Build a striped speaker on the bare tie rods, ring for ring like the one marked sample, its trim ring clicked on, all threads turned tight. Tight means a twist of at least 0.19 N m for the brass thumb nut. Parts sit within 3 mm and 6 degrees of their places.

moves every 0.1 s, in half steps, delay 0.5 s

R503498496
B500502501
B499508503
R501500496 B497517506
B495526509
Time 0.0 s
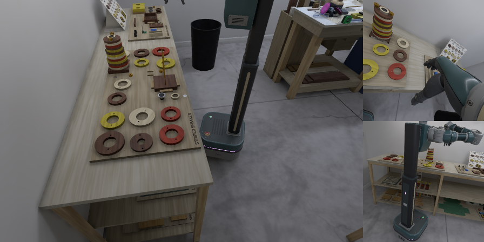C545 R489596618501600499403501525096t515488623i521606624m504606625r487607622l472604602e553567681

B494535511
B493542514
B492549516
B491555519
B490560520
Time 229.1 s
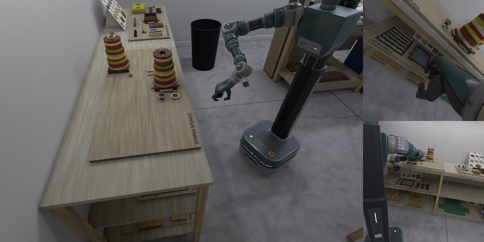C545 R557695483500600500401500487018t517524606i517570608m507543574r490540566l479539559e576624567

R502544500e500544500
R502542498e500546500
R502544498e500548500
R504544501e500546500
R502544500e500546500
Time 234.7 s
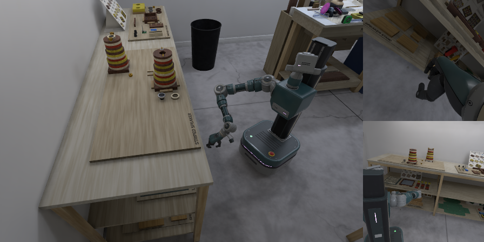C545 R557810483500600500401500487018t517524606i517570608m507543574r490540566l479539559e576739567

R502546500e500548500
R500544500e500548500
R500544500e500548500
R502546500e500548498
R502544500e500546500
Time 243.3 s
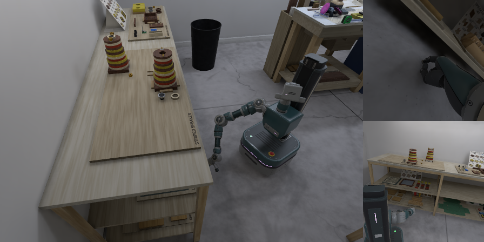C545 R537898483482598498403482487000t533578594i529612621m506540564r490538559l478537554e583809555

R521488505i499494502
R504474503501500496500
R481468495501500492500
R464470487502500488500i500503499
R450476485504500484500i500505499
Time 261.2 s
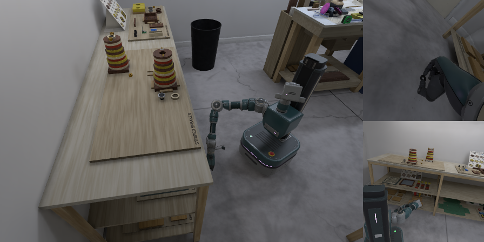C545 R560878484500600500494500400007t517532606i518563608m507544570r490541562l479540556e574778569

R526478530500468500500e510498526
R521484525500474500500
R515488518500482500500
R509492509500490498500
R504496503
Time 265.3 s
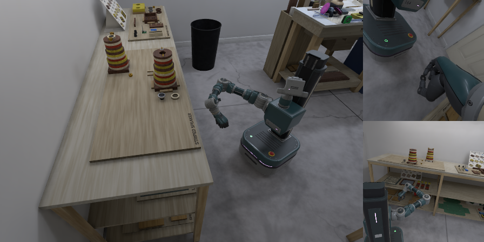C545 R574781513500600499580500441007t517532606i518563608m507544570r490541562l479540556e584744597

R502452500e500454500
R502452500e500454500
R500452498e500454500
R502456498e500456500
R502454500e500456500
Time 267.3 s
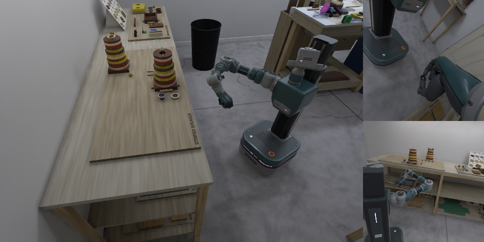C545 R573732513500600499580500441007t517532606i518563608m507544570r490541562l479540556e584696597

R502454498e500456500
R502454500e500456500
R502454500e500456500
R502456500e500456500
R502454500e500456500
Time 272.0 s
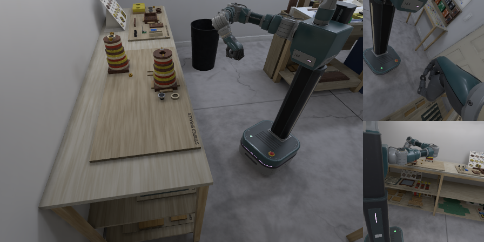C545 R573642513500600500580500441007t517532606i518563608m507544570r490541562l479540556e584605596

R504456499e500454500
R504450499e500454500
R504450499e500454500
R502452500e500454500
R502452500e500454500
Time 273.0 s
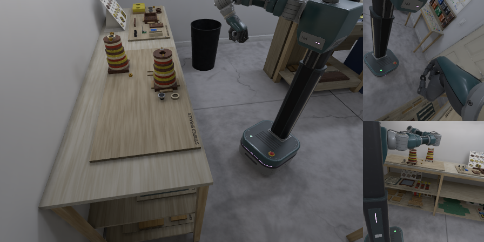C545 R573617513500600499581500441007t517532606i518563608m507544570r490541562l479540556e584580596

R502480498e500482500
R502488498
hold
hold
hold
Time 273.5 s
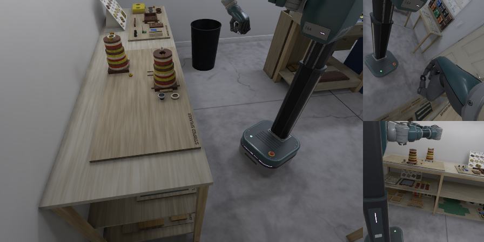C545 R573606513500600500580500441007t517532606i518563608m507544570r490541562l479540556e584568597

B501500500
B505498500
B512495500
B519492501
B526489501
B532486501
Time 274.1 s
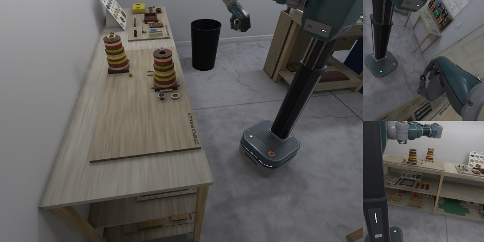C545 R573604513500600499580500441007t517532606i518563608m507544570r490541562l479540556e584565597

B538484501
B543482501
B547480501
B550479501
B553478501
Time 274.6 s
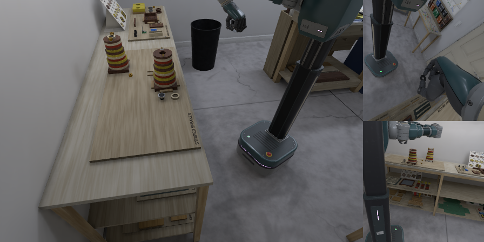C545 R566604512500600499581500441007t517532606i518563608m507544570r490541562l479540556e576565595

B555477501
B556476502
B555477502
B554477501
B553478501
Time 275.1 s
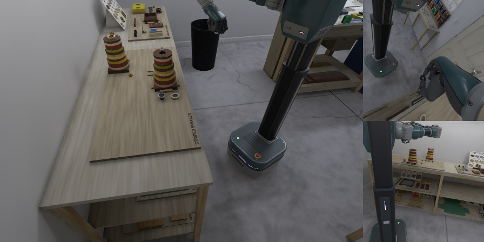C545 R541604507500600499581500441007t517532606i518563608m507544570r490541562l479540556e551565591

B550479501
B546481501
B541483501
B537485501
B531487501
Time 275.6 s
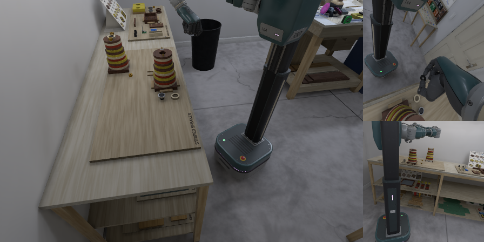C545 R510604502500600500581500441007t517532606i518563608m507544570r490541562l479540556e520565585

B525489501
B518492500
B511495500
hold
hold
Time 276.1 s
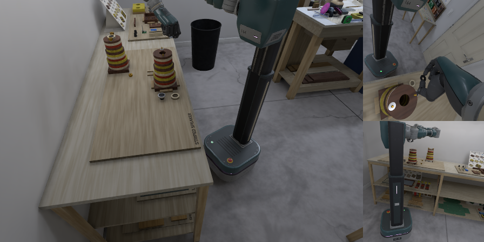C545 R485604497500600499581500442007t517532606i518563608m507544570r490541562l479540556e494565581

hold
hold
hold
hold
hold
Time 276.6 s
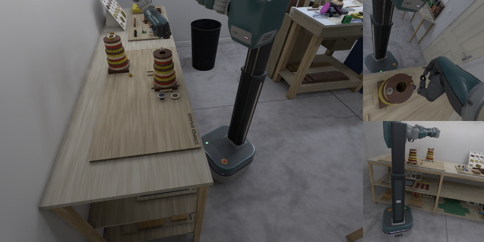C545 R475604495500600499581500442007t517532606i518563608m507544570r490541562l479540556e485565579

hold
R502518498
R500540498
R500550498500502500500
R500548498
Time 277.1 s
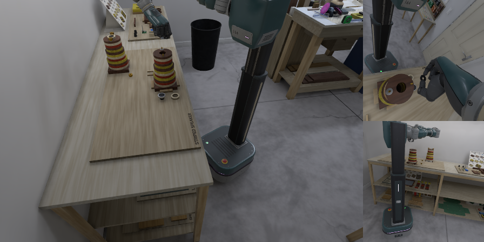C545 R476604495500600499581500442007t517532606i518563608m507544570r490541562l479540556e485565579

R502542498
R502532498
R502516498
hold
hold
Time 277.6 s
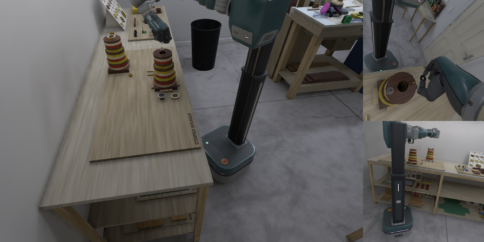C545 R475611495500600500581500441007t517532606i518563608m507544570r490541562l479540556e485568579

R504498499
hold
hold
R504498499
R506498499
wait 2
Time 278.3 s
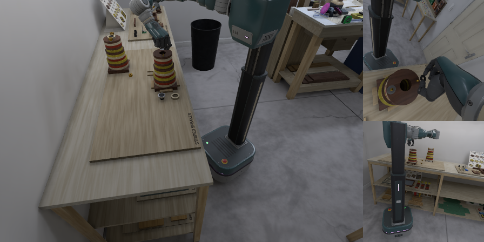C545 R475618495500600500581500441007t517532606i518563608m507544570r490541562l479540556e485570579

hold
R501514504i501497499
R501526508m500500499
R501528504r500500499
R502518498i500497498
R505510497l500500499
Rm500500499
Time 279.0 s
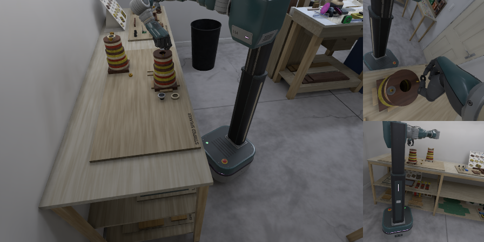C545 R475618495500600500581500441007t517532606i518563608m507544570r490541562l479540556e485570579

hold
hold
R502500498
R501502496
hold
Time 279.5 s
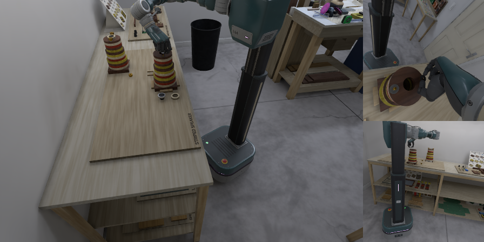C545 R475623495500600500581500441007t517531606i518562608m507544569r490541561l479540555e485572580

R503502496
R505504497
R505504497e499492496
R505504497e500494500
R504502499
hold
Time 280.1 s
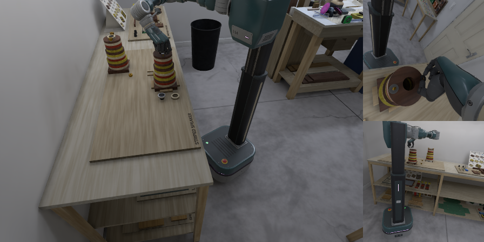C545 R475624495500600500581500441007t517531606i518562607m507544568r490541561l478540555e485572579

hold
hold
R504500501
R504502501
hold
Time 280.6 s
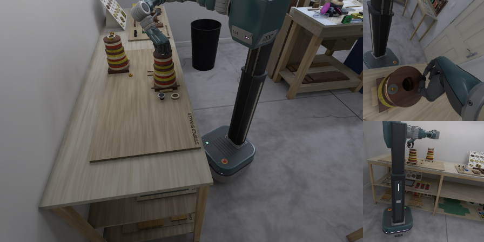C545 R475625494500600500581500441007t517531606i518562607m507544568r490541561l478540555e484571579

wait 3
R502508498t501504499
R502514498
R502512498t500501500i500499500
Rt500499500i500501500
Rt500498500
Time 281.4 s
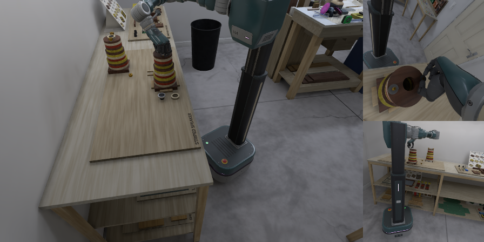C545 R475625495500600500581500441007t517531607i518562607m507544568r490541561l478540555e485571579

Rt500497500i500503500
Rt499495500i499505500m500500502r500500502l500500502
Rm500500504
Rm500500505r500501503
Rt500499500r500500502l500500502
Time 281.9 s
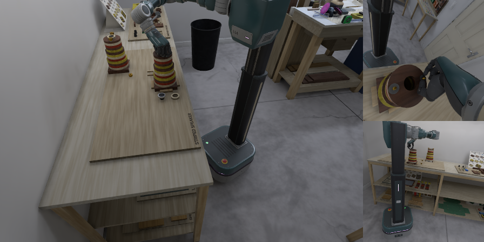C545 R475627494500600500581500441007t518531607i518562607m507544568r490541561l478540555e484572579

Rm500500502r500500502
Rr500500502l500500502
Rm500500501r500500502
hold
R502492500r500499501l501499501
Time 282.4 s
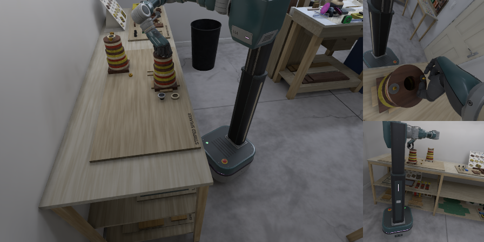C545 R475627494500600500581500441015t517526607i517568607m507543572r490541563l478540557e484572579

R502464500
R504434501
R504424499
R504432499
R502460498502500500500
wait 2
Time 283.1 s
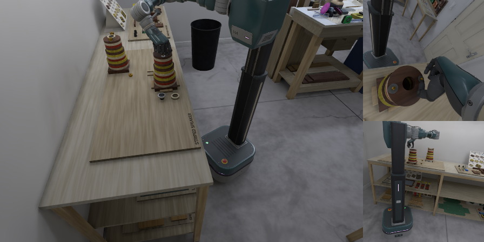C545 R475623495500600499581500441015t517526607i517568607m507543574r490540566l479539560e484571579

R504500501
B499501500
B495509498
R504498499 B487521495
B481533493
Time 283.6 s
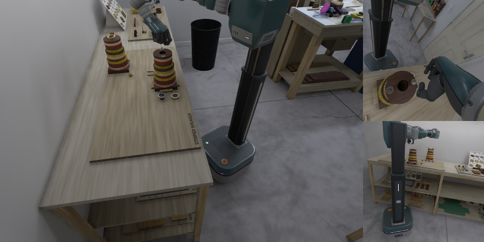C545 R475611494500600500581500441015t517526607i517568607m507543574r490540566l479539560e484568579

B478537493
B482532494
B490518496
hold
hold
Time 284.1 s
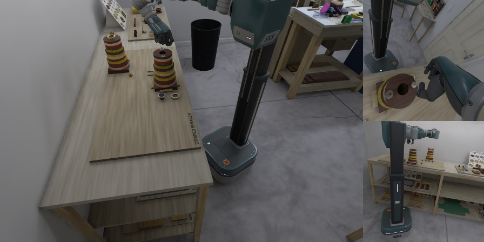C545 R479612493500600500580500440015t517526607i517568607m507543574r490540566l479539560e489568577

hold
hold
hold
hold
hold
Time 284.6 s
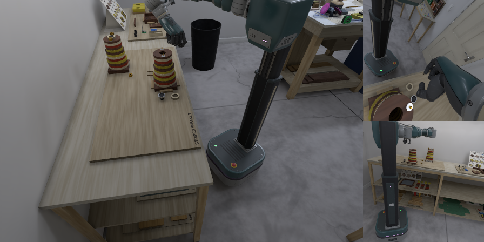C545 R492611488500600500579500439015t517526607i517568607m507543574r490540566l479539560e503568572

hold
hold
hold
Ri500501501
Rt501496506i500506508m499500507
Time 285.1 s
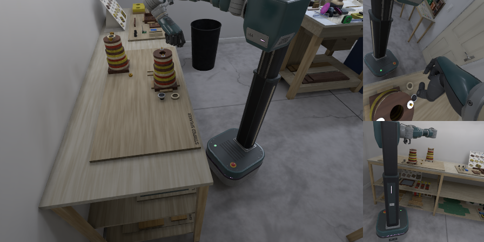C545 R491611489500600500579500439015t517526607i517568607m507543574r490540566l479539560e502568573

Rt501485515i500519516m498504525
Rt501474517i504530516m498528545
Rt500469511i504529508m501552542
Rt499477503i504514502m502554526
Rt497488499i504507499
Rt497495498m500519500
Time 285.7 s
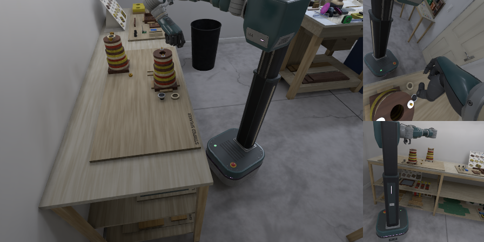C545 R491611489500600500579500439019t517524610i517572613m506543578r490540566l479539560e503568573

hold
hold
hold
R487498532500498500500t500507502i500493501m500495500
R470498566t500513502i500488501m500490500
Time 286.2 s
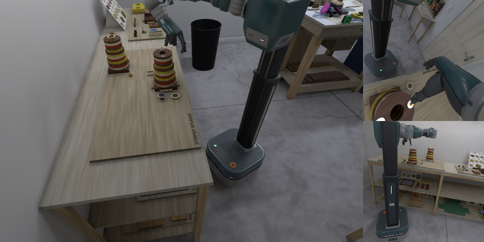C545 R491611489500600500579500439096t516490624i523604625m507599626r490540566l479539560e503568573

R453500598500496500500t500514501i500486500m500488500
R447500613500494500500i500488500m500488500
R444498619500494500500t500505500i500488500m500488500
R442500617502494500500t500504500i500486500m500488500e526500528
R445516615502494500500t500507500i500488500m500488500
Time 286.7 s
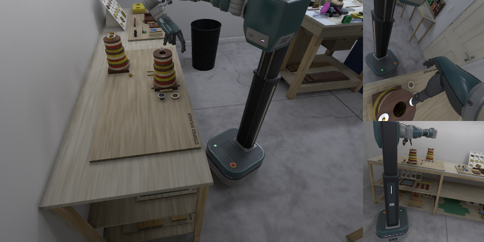C545 R489611493500600500580500440096t515491624i524602625m506604625r490540566l479539560e503568574

R448536608502494500500t500508500i500494500m500488500
R459572585502494500500t500510500i500495500m500490500
R473602557502492500500t500510500m500495500
R488624529502492500500t500502500
R497632508502494502500t501514498i499491499m500492498r500500498l500501498
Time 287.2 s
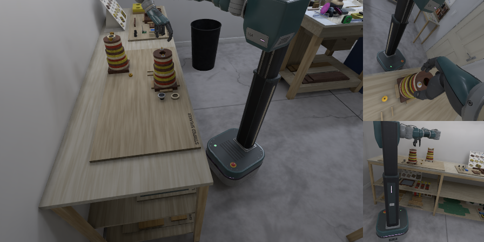C545 R474612523500600499583500444062t515505625i524580625m506585625r490540566l479539560e511571584

R502632498500494502500t500503500i500499500m500499500r499500500l500501500e481522479
R504624499t501510498i499496499m500496499r500500499e477522474
R504602499500498502500t500498500i500504500m500504501r500500501l500500501
R504574499
R504538499i501503501l500499500
